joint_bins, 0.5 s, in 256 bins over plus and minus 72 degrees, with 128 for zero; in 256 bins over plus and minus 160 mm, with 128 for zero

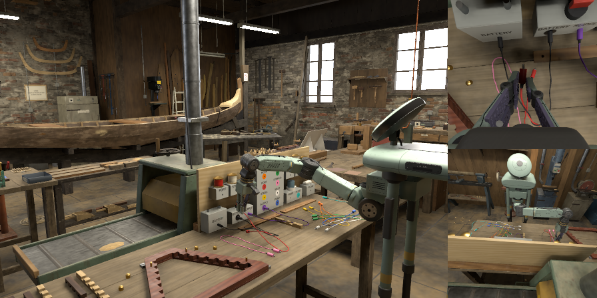R joints -1 113 -86 76 98 -98 84, 706 379 142, 23 -3 -97, -11 -99 0, 13. Torso joints 588. Base. Camera -392 1554 698, 71 -68 -16, -70 -72 -2

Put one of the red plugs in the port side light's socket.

111 132 126 87 124 121 96 16 127 128 128 128
